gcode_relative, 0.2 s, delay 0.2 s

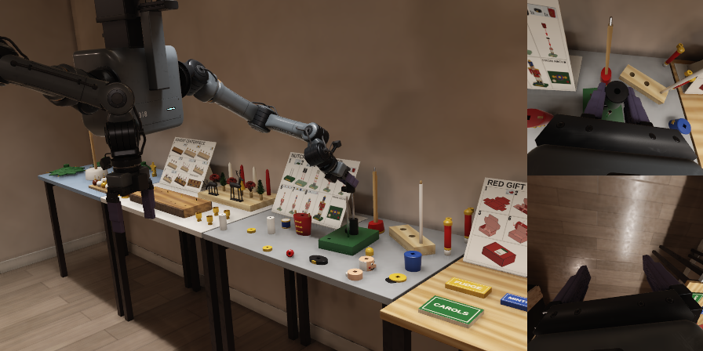R 349 -417 1160, 0 0 -100, 0 100 0, 94. L 532 507 1029, 32 70 -64, 91 -42 0, 35. Base. Camera 1231 -1268 1532, -50 83 -23, 86 50 -7

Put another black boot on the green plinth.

T2 G91 G1 X-1.3 Y-2.4 Z-7.7 A0.0 B0.0 C0.0 S24.7
